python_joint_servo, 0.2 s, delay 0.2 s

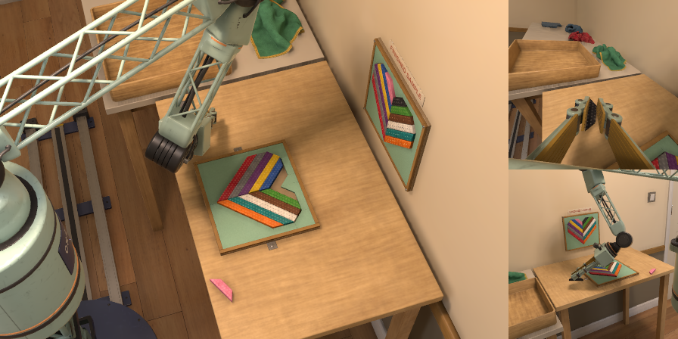R joints -19 76 139 -33 -83 -24, 552 370 884, 40 71 -58, 88 -48 2, 19. Torso joints 349. Camera 363 -850 2343, 15 56 -82, 95 -30 -3
arm.servo_j([-0.324, 1.328, 2.426, -0.584, -1.449, -0.418])
arm.gripper.move(0.019)
torso.move(0.349)

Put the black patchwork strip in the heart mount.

arm.servo_j([-0.096, 1.274, 2.286, -1.022, -1.161, -0.427])
arm.gripper.move(0.000)
